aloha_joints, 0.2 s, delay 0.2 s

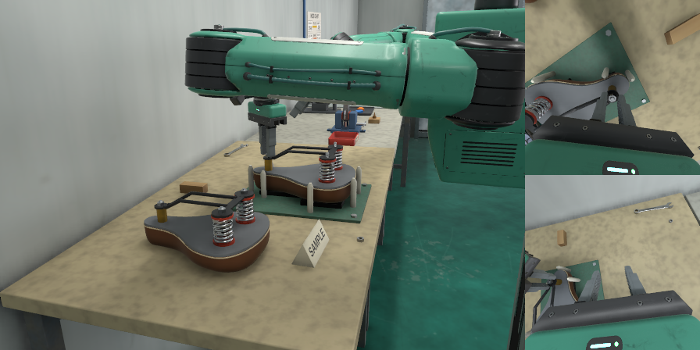R joints 97 63 -93 138 -122 80 77, 514 -245 191, 61 1 -79, 2 -100 0, 46. L joints 95 11 -96 95 -86 84 136, 533 -58 121, 0 0 -100, 80 -60 0, 20. Torso joints 592. Base. Camera 118 969 414, 37 -88 -31, -93 -38 -3
[1.659, 0.193, -1.676, 1.653, -1.495, 1.474, 2.379, 0.18, 1.692, 1.103, -1.618, 2.414, -2.135, 1.402, 1.346, 0.42, 0.592, 0.000, 0.000, 0.000]

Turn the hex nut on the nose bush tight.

[1.660, 0.192, -1.676, 1.654, -1.494, 1.476, 2.380, 0.00, 1.693, 1.103, -1.618, 2.414, -2.134, 1.402, 1.346, 0.42, 0.592, 0.000, 0.000, 0.000]
